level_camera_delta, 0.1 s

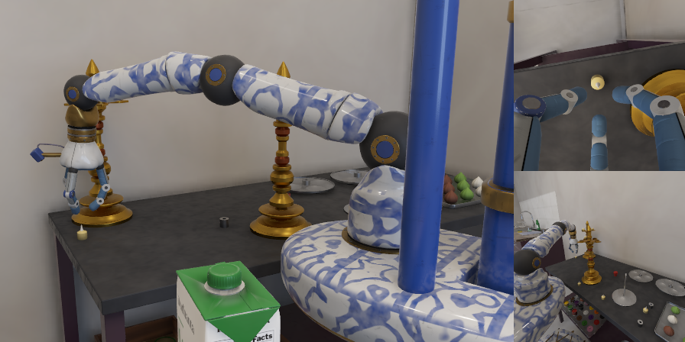R -392 361 1159, -9 100 3, 17 -2 99, 33, tips 0 -24 146, 22 13 147, -21 12 147. Base. Camera 443, 0 24 97, 100 0 0

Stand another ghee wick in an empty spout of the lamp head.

R500500500500500501499t500500500i500500500m500500500 B500500500
